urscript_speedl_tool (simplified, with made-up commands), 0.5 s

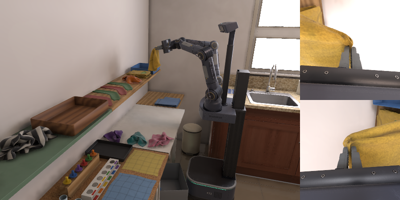R 92 217 2159, -97 24 9, 23 97 -7, 7. L 60 216 2043, -87 23 43, -23 -97 7, 3. Base. Camera 1670, 0 33 94, 100 -1 0

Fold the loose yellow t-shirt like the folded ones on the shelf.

right: speedl(in_tool([0.000, 0.000, 0.000, 0.00, 0.00, 0.00]), a=5)
right: rq_move(242)
left: speedl(in_tool([0.000, 0.000, 0.000, 0.00, 0.00, 0.00]), a=5)
left: rq_move(255)
set_base([0.000, 0.000, 0.000])
